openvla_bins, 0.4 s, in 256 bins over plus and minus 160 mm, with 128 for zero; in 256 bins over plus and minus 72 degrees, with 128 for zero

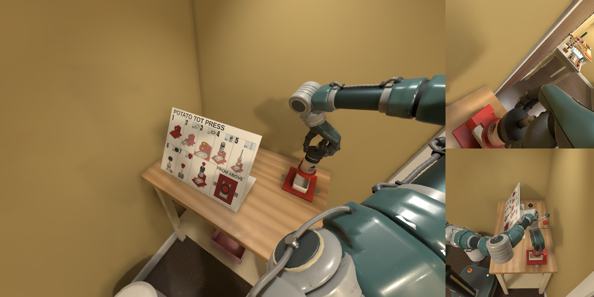R 345 8 570, 0 76 65, 98 14 -16, 50, tips 15 12 124, 24 76 125, 6 78 126, -10 43 56, -22 42 51. Base. Camera 563, 0 -77 -64

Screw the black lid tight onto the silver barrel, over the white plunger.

127 128 127 126 132 130 131 119 97 136 129 145 132 129 148 135 128 128 128 128 128 128 128 128 128
